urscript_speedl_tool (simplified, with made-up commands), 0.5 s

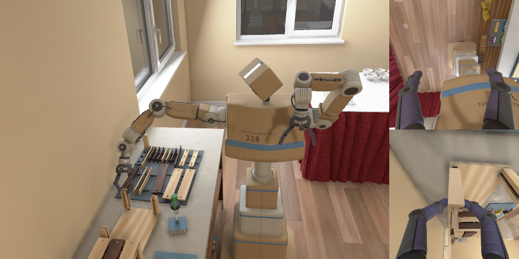R -442 1128 1324, -7 87 -49, 98 -4 -20, 21, tips 0 -18 145, 0 19 146. L 421 832 1259, 0 100 0, -99 0 14, 126, tips 0 75 146, 0 -74 147. Base. Camera 1271, -3 50 86, 100 6 0

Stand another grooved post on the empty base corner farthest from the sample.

right: speedl(in_tool([0.012, 0.003, 0.018, 0.00, 0.00, 0.00]), a=5)
right: rq_move(243)
right: set_thumb([0.000, 0.000, 0.000])
right: set_index([0.000, 0.000, 0.000])
left: speedl(in_tool([0.000, 0.000, 0.000, 0.00, 0.00, 0.00]), a=5)
left: rq_move(0)
left: set_thumb([0.000, 0.000, 0.000])
left: set_index([0.000, 0.000, 0.000])
set_base([0.000, 0.000, 0.000])
